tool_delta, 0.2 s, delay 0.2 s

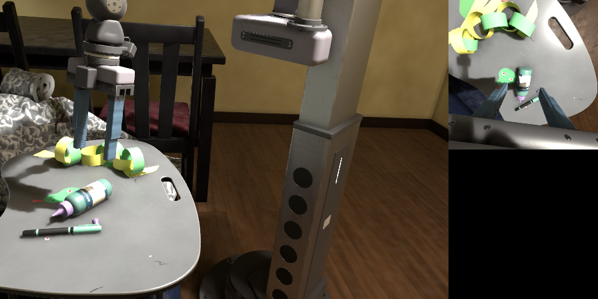R -229 344 711, -9 99 -15, 86 0 -51, 72. Camera 1108, 3 42 91, 100 -8 0

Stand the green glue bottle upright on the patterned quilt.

R500500529500500500497
